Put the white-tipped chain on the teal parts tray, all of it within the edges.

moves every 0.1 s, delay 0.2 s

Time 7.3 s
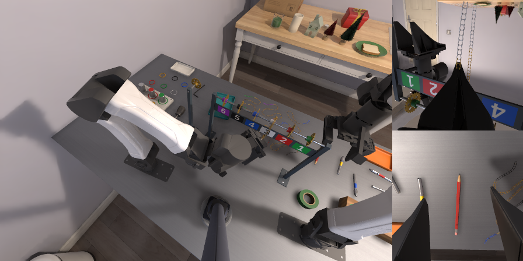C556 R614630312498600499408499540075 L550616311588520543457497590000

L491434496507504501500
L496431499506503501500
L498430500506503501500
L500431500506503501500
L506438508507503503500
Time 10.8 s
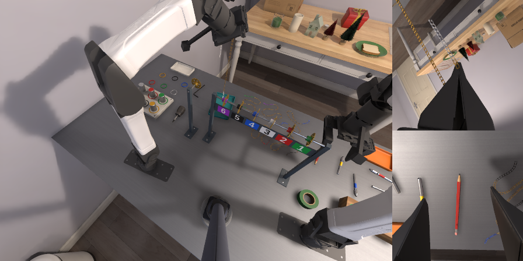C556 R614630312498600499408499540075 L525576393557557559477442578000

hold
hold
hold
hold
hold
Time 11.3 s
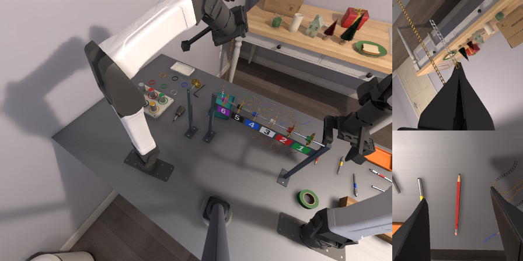C556 R614630312498600499408499540075 L524576393557557559477442578000

hold
hold
hold
hold
hold
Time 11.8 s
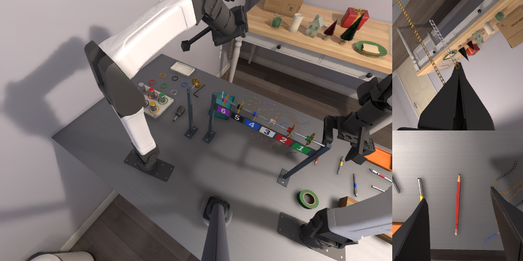C556 R614630312498600499408499540075 L524576393557557559477442578000

L501508500499501502500
L502518499497501504500
L503534499494501507500
L503547498491500509500
L504556498490500510500
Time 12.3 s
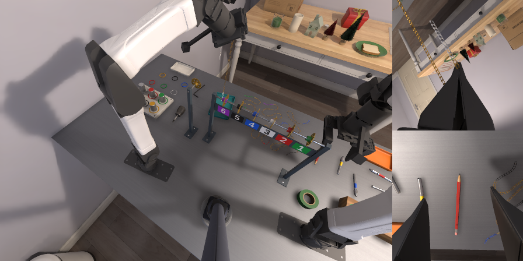C556 R614630312498600499408499540075 L525579393556559558478443579000

L504560498489500511500
L504559499489500511500
L504558499489500511500
L504558498488500511500
L503559498488500511500
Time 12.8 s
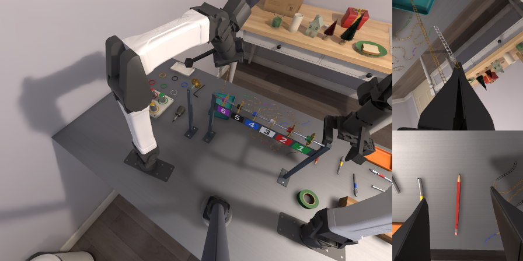C556 R614630312498600499408499540075 L526603392545576547487454588000

L502559496488500511500
L501558494488500511500
L502554495488500510500
L503552495489500510500
L503547495490500509500
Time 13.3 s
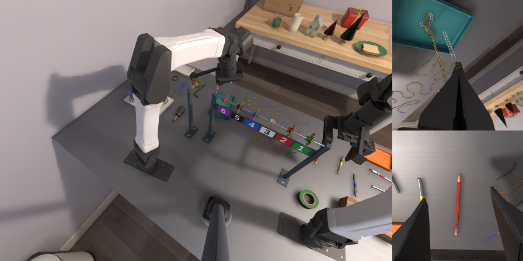C556 R614630312498600499408499540075 L526627392531589533493467594000

L503540495491500508500
L504531497492500506500
L505523498494500504500
L505514498
hold
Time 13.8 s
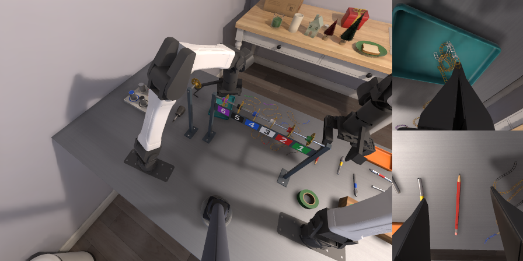C556 R614630312498600499408499540075 L527646391520596521497480598000

L503503498499500501500
hold
L502503499
L502502499499499500500
hold
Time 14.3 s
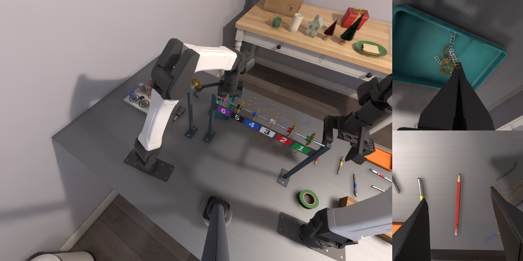C556 R614630312498600499408499540075 L527648390518596519498481598000

hold
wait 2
L503506499
L505509499
L506511498
L506511497499500500530
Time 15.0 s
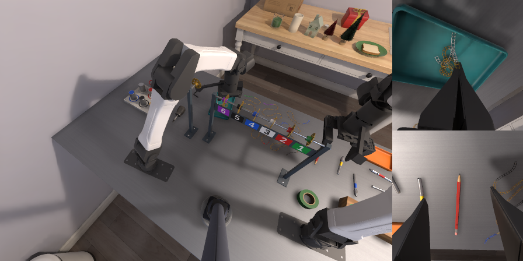C556 R614630312498600499408499540075 L528648390518596519497481598000

L505510497
hold
hold
L500506498499500501504
L500501497
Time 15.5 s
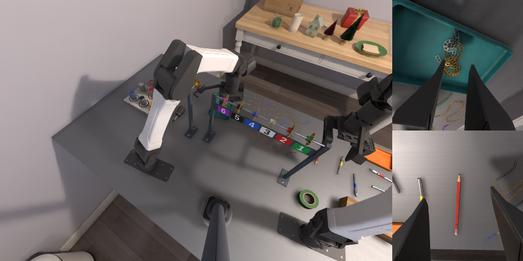C556 R614630312498600499408499540075 L529650390519596519497481598030

L500493497499500501510
L501480498501500499500
L504465501504500495515
L506451503509499491500
L507441503512499488511
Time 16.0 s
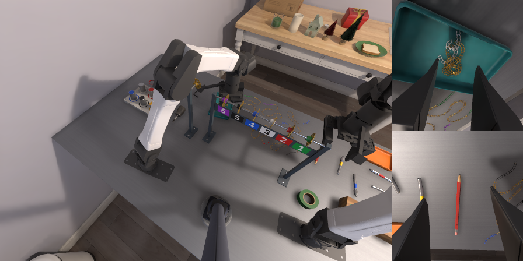C556 R614630312498600499408499540075 L529648389518597519497482598055

L505439503513500487500
L503446503513500487505
L501461501510500491500
L499476499506500495500
L499488499503500497500
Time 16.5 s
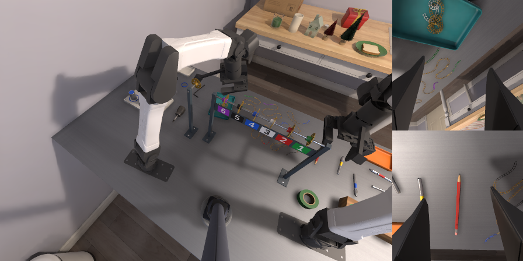C556 R614630312498600499408499540075 L531624391534588534493466594075

hold
L500495499502500499500
hold
hold
hold
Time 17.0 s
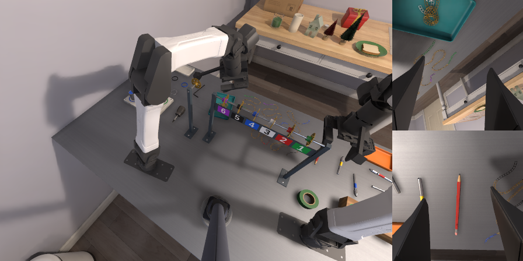C556 R614630312498600499408499540075 L531621391536586536492464593075

hold
hold
hold
hold
hold
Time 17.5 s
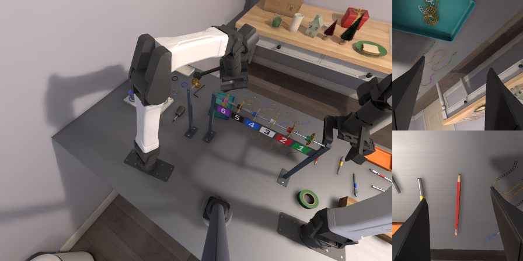C556 R614630312498600499408499540075 L531621391536586536492464593075

done
